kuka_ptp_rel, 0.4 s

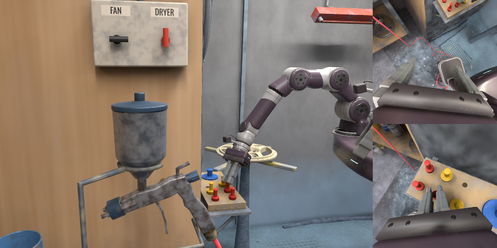R joints -12 39 38 68 83 25 67, 576 41 56, 37 49 -79, 78 -63 -2, 14. L joints 55 -18 1 145 33 51 78, 244 316 271, 39 -20 -90, -44 -90 0, 94. Torso joints 701. Base. Camera 632 1087 473, 10 -98 -19, -100 -10 0

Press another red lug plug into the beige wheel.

R: PTP_REL {A1 0.06, A2 -1.11, A3 -0.80, A4 1.41, A5 -1.04, A6 0.10, A7 1.09}
R: GRIP(0.0)
L: PTP_REL {A1 0.05, A2 -0.03, A3 0.00, A4 0.03, A5 0.01, A6 0.02, A7 -0.05}
